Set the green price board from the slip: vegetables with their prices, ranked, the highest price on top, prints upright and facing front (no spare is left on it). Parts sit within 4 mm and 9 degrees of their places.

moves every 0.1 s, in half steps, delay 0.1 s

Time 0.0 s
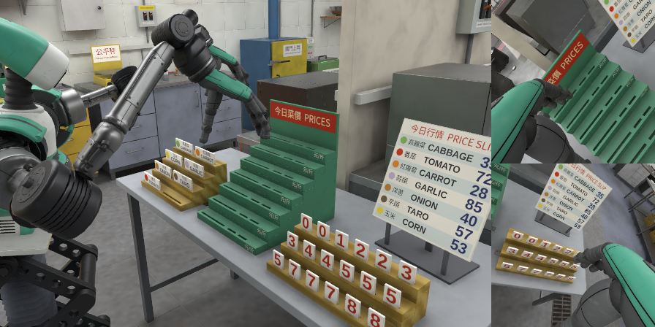C521 R494560447500600500595500530096t515488623i521606624m504606625r487607622l472604602e431565388 L486557557500600500405500469096t515512623i521394624m504394625r487393622l472396602e404556590

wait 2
Li501500500r500511501l500502501
Li502500500m501500500r500542494l502524507
Li502500500m502500500r502563467l506554496
Lr503549448l507560468
Ll505537455
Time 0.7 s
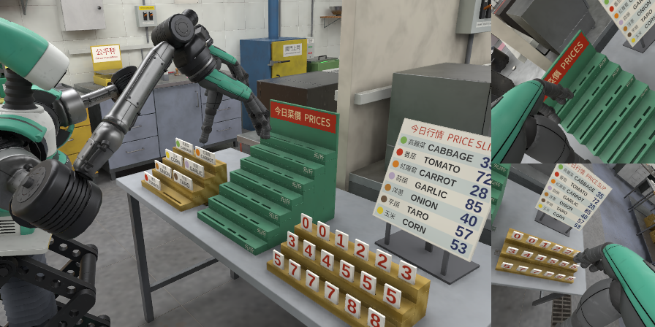C521 R494560447500600500595500530096t515488623i521606624m504606625r487607622l472604602e431565388 L486557557500600500405500469096t515512623i523395624m505394625r488439612l474425609e404556590

Lr501503481l501510466
Ll500500486
Lr500500498l500498495
Lr500499496l500499497
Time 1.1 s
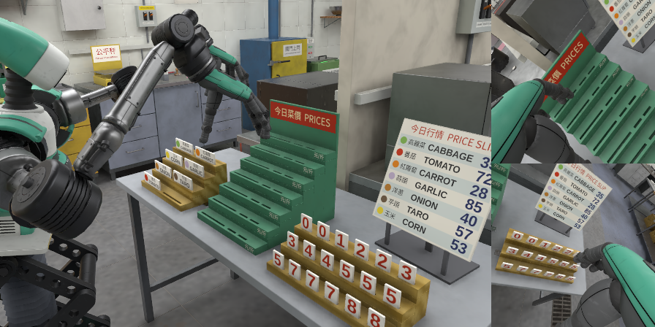C521 R494560447500600500595500530096t515488623i521606624m504606625r487607622l472604602e431565388 L486557557500600500405500469096t515512623i523394624m506394625r490460571l478462563e404556590

Ri501500500r500489501l500498501
Ri502500500m501500500r500458494l502476507 Lr500500498
Ri502500500m502500500r502437467l506446496 Lr500500499
Rm502500500r503451448l507440468
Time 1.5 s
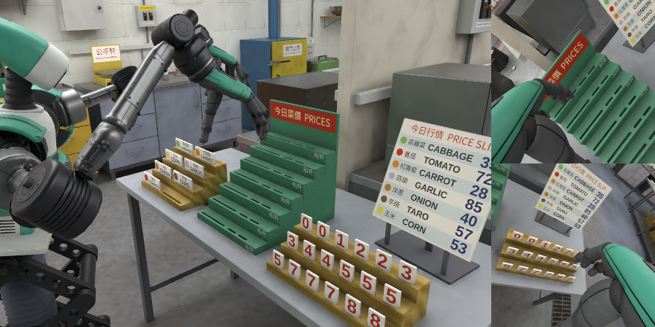C521 R494560447500600500595500530096t515488623i522605624m504606625r487589622l472597606e431565388 L486557557500600500405500469096t515512623i523394624m506394625r490460567l478461560e404556590

Rl505463455
Rl501490466
Rl500500486
Ri500498501r500501495l500501494 Li500502501
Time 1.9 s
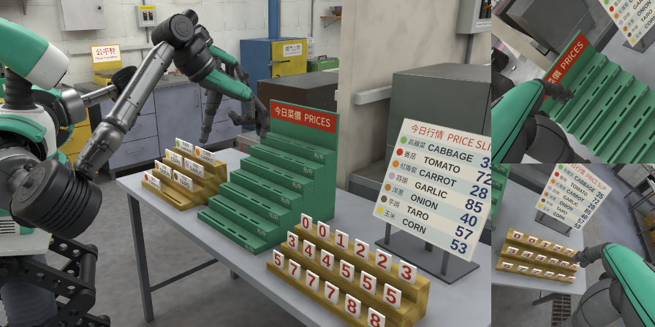C521 R494560447500600500595500530096t515488623i523606624m506606625r490540571l479538566e431565388 L486557557500600500405500469096t515512623i523394624m506394625r490460566l478461560e404556590

R498514499502500492500t500506501i500491501m500494500 L498514499502500492500t500494501i500509501m500506500
R498538499506500482500t500511501i500486501m500488500 L496538500506500482500t500489501i500514501m500512500
R497556498508500475500t500512501i501488500m500488500r500500499 L494556499508500475500t500488501i501512500m500512500
R495560497507500472500t500513500i501490500m500488500 L494560499507500472500t500487500i501510500m500512500
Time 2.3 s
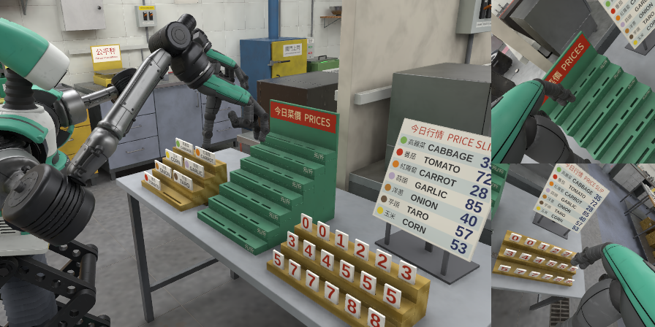C521 R494563447505600502595494530089t515494624i523596626m506600625r490541566l479539560e428567384 L486561557505600502405506469089t515506624i523404626m506400625r490460566l478461560e403559593

R495544497506500478500t500512500i500489500m500488500 L495544497505500480500t500488500i500511500m500512500
R496520500t500513500i500489500m500488500 L498522499503500490500t500487500i500511500m500512500
R500504500t500512500i500489500m500488500 Lt500488500i500511500m500512500
Rt500511500i500488500m500488500 Lt500489500i500512500m500512500
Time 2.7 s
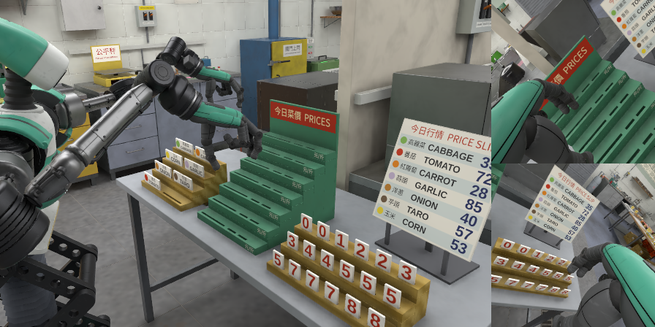C521 R494572447520598506593479530058t515510624i524581626m506584625r490540566l479539560e416568376 L485569557520598506407521470058t515490624i524419626m506416625r490460566l478461560e398566599

Rt500510500i500487500m500488500 Lt500490500i500513500m500512500
Rt500509500i500492500m500488500 Lt500491500i500508500m500512500
Rt500510500i500494500m500495500 Lt500490500i500506500m500505500
R497496501t500503500i500496500m500495500 L497496501t500497500i500504500m500505500
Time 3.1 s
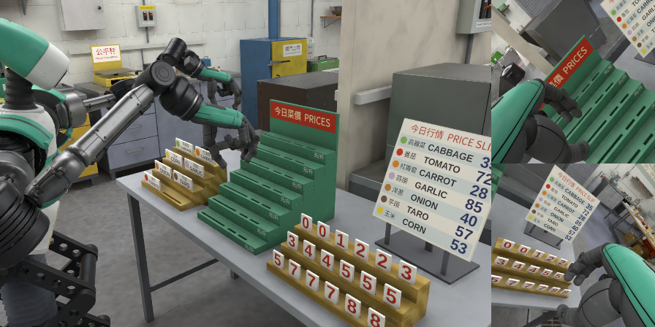C521 R494572447519598507593480529030t515523624i524567626m506569626r490540566l479539560e416568376 L486570557519598507407521470030t515477624i524433626m506431626r490460566l478461560e398566599

Rt500504500 Lt500496500
Rt500502499i500498499m500498499 Lt500498499i500503499m500502499l501500499
Rt500507499i499497499m500497499r500500498l500500498 L498500499t500492498i499504498m500504498r500500498l501500498
Rt500501500i500500499m500499500r500499500l501500500 Lt500499500i500500499m500501500r500500499l501500500
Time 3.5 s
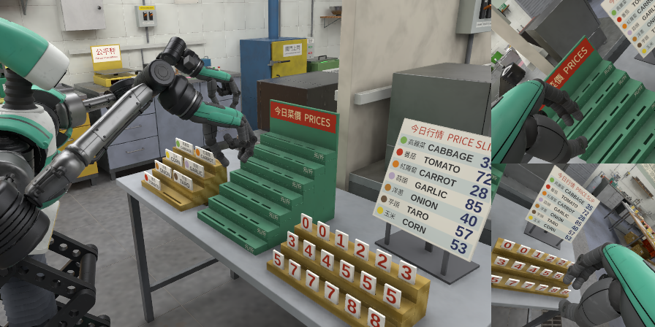C521 R494572447519598507593480529020t515529624i524563625m506564625r490540566l479539560e416568376 L485569557519598507407521470020t515471624i524437625m506436625r490460566l479461560e398566599

R500498500t500503500i500499500m500498500r500500499l500500499 L498498499t500497500i500501500m500502500l500500499
R498484499t500499501i500502501m500501501r500500501l500500501e500492500 L498484499t501494499i500502500m500503500r500500497l500500498e506508490
R497466498501500498500m500501500e499478502 L498464499t501491497i499504499m500504498e510510478
R497452498i500501500e501466503 L497448501t500503501i500497501m501498501r500500502l500500501e510500471
